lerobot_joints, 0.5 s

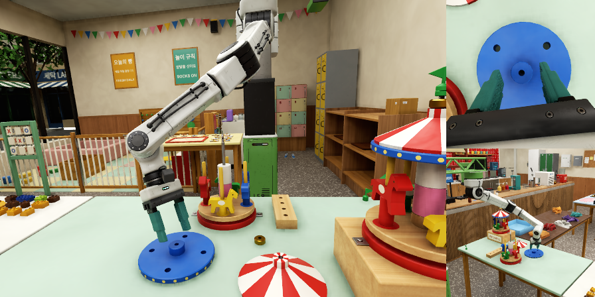R joints 5 66 114 50 -61 -68 55, 816 -228 69, 25 32 -91, 80 -60 0, 58. Torso joints 608. Base. Camera 1336 -18 382, -97 -14 -20, -13 99 -5
{"j1.pos": 5.0, "j2.pos": 65.5, "j3.pos": 114.4, "j4.pos": 49.7, "j5.pos": -61.5, "j6.pos": -68.3, "j7.pos": 54.5, "grip.pos": 62, "t1.pos": 608.1, "forward.pos": 0.0, "left.pos": 0.0, "turn_left.pos": 0.0}

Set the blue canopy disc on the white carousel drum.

{"j1.pos": 8.7, "j2.pos": 60.9, "j3.pos": 112.3, "j4.pos": 40.1, "j5.pos": -60.7, "j6.pos": -64.6, "j7.pos": 58.2, "grip.pos": 19, "t1.pos": 608.0, "forward.pos": 0.2, "left.pos": 0.0, "turn_left.pos": 0.0}
